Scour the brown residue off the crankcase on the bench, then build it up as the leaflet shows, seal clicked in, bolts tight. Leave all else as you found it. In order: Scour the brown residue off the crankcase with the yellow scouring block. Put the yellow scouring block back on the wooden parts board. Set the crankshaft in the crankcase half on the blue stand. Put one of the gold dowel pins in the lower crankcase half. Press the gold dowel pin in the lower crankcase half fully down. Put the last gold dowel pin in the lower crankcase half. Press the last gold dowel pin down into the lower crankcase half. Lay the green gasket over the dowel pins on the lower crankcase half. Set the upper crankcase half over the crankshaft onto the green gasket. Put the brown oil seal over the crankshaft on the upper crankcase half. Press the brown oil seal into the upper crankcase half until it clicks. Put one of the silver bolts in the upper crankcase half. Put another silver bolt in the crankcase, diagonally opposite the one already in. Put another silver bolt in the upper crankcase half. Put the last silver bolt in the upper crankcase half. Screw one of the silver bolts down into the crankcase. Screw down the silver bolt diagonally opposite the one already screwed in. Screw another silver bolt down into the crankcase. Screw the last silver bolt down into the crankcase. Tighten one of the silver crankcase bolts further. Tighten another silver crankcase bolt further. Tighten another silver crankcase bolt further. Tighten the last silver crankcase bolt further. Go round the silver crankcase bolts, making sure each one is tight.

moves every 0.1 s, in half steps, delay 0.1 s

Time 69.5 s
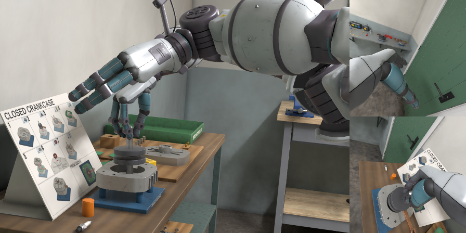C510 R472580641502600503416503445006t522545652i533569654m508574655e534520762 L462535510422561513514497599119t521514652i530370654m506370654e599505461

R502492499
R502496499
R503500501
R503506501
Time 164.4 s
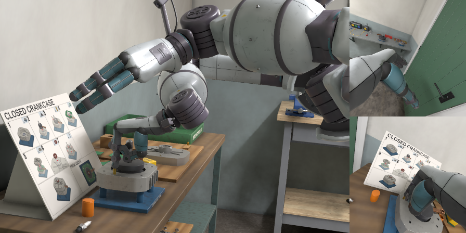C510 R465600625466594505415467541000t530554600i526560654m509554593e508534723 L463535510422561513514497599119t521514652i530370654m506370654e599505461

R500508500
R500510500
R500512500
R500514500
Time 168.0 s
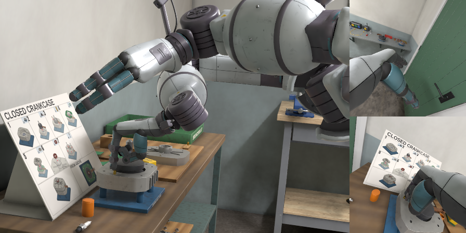C510 R464600625466594505415467542000t530555600i525566655m509554593e508536724 L463535510422561513514497599119t521514652i530370654m506370654e599505461

R498478501500500491500
R497484502500500484500
R493480504499500478500i501497499
R493474504498500471500i500499500
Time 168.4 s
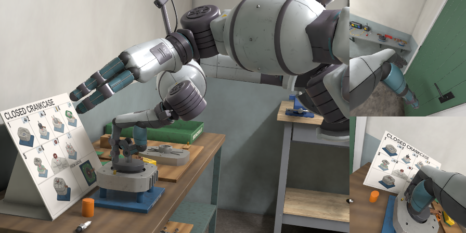C510 R465596626472596505413472542000t530555600i526561654m509554593e508533724 L463535510422561513514497599119t521514652i530370654m506370654e599505461

R494472506496500472500e507484517
R497476504497498474500i500499500
R497482504498498480500i500499500
R498488501498500485500 L500502500
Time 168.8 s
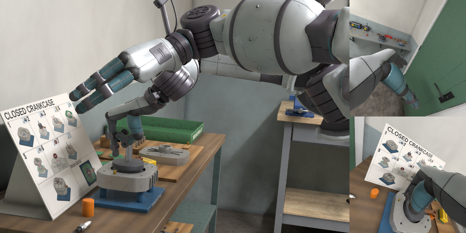C510 R464591627490599503410490542000t530555600i526560654m509554593e509530727 L463535510422561513514497599119t521514652i530370654m506370654e599505461

R498494501
hold
hold
hold
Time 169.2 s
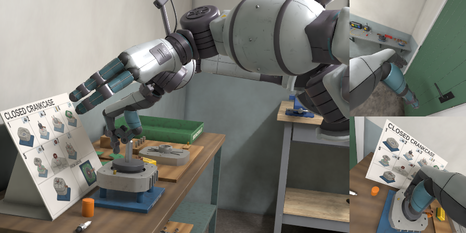C510 R464589627497600502409496542000t530554600i526560654m509554593e509530727 L463535510422561513514497599119t521514652i530370654m506370654e599505461

hold
hold
R498502501
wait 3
Rt500501502i500503501
Rt499498520i498521504
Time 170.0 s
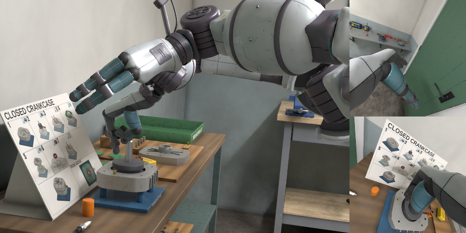C510 R464589627496600502409496542000t530554600i526560654m509554593e510530727 L463535510422561513514497599119t521514652i530370654m506370654e599505461

Rt495478546i496539505
Rt493444550i496559499
Rt494439532i498548497
Rt496453509i499533494
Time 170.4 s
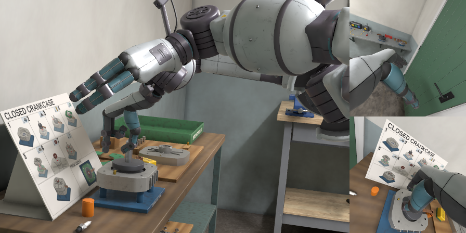C510 R464589627496600502409496542039t524521651i522606658m509554593e510530727 L463535510422561513514497599119t521514652i530370654m506370654e599505461

Rt499478498
Rt499491498i500507498
hold
hold
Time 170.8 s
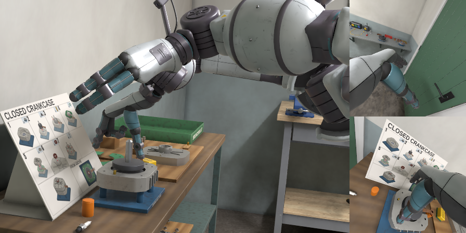C510 R464589627496600502409496542084t522487652i521629653m509554593e510530727 L463535510422561513514497599119t521514652i530370654m506370654e599505461

R507494521t500507501i500496501
R514486545t500511501i500493501
R521478571500502500500t500511501i500490501e533482564
R527474586500504500500t500510500i500490500e542478575
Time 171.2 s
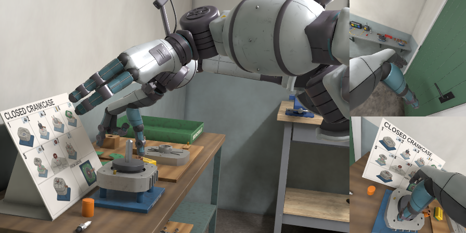C510 R466588632496600502409496542073t522495653i522623654m509554593e511529731 L462535509422561513514497599119t521514652i530370654m506370654e599505461

R530468598t500510500i500490500e554480589
R531468604502504499500t500511500i500490500e562484594
R531466609t500511500i500490500e571480593
R534472609501504497500t500511500i500489500e577486592
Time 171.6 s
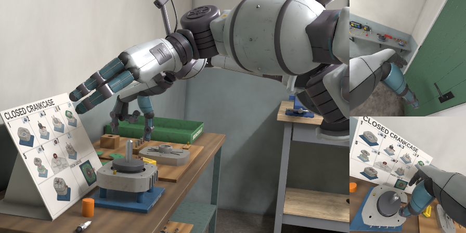C510 R472581652496600503411495545055t522507653i522610654m509554593e522525749 L463535510422561513514497599119t521514652i530370654m506370654e599505461

R534474609499504498500t500511500i500489500e586488592
R533478612500504500500t500510500i500489500
R533482612500504500500t500509500i500489500
R535490611502504499500t500509500i501489500e601506583
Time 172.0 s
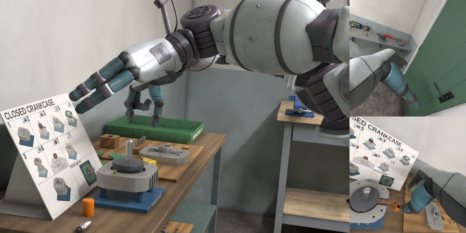C510 R479576675496600502412495547035t522520653i522596654m509554593e539523768 L463535510422561513514497599119t521514652i530370654m506370654e599504461

R533492612502504499500t500509500i501489500e605504574
R533496612502504499500t500509500i501489501e613506572
R533494612500504500500t500510500i501490501e618510564
R536498613500504500500t500510500i500496500e624512559
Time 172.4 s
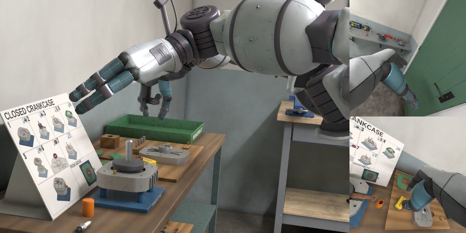C510 R486575698496600503413495549018t521531653i523583655m509554593e561525784 L463535510422561513514497599119t521514652i530370654m506370654e599505461

R536502613500504500500t500504500i501495500e627514551
R534498614500504500500t500503500e629510542
R534502614500504500500i500497499
R533500612500504500500t501507498i501493498m500500498
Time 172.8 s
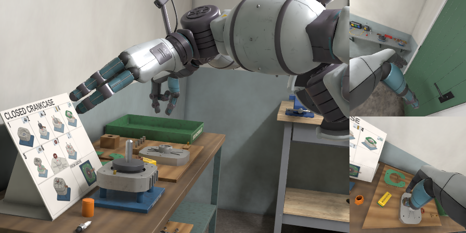C510 R493575721496600502414496551008t522537653i524577655m509554593e587527795 L463535510422561513514497599119t521514652i530370654m506370654e599504461

R533500612500504500500t500503500i500499500m499500500
R533500612502506499500t500504499i500497500m500500499
R534504614t500506498i501494498m500500497
R535508611500504500500t499500500i500501500m500500501
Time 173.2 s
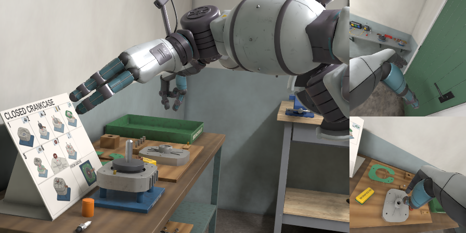C510 R500575744497600503416496554002t522542653i524573654m509554592e612531799 L463535510422561513514497599119t521514652i530370654m506370654e599504461

R535516611500504500500t499497501i499504501m500500501
R534524609500504500500
R532534606501504502500
R531542604501504502500i500501500
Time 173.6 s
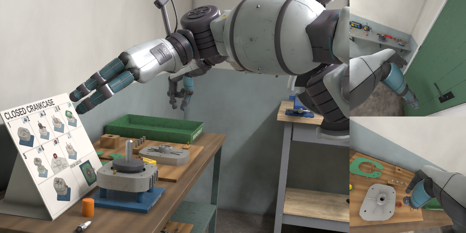C510 R506578763497600503417496556003t521541653i524575655m509554593e633534799 L463535510422561513514497599119t521514652i530370654m506370654e599504461

R530550602501504502500e573512487
R531556600500504500500e562512488
R530562598500504500500e555510488
R529558596e548506487 Le499500498
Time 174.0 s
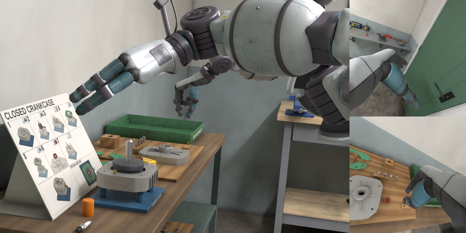C510 R513589787497600503419496558005t521540653i524576655m509554593e648536796 L463535510422561513514497599119t521514652i530370654m506370654e599505461

R528560592501504502500
R525556587
R521558571
R515554551
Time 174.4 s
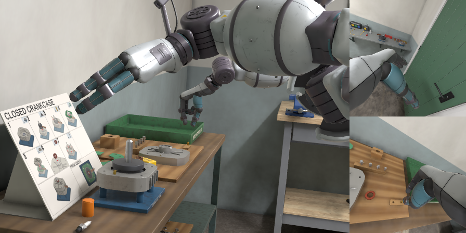C510 R519601805497600503420496560005t521540653i524576655m509554593e657537794 L463535510422561513514497599119t521514652i530370654m506370654e599505461

R508548527500502500500
R503538510
R499522498
hold
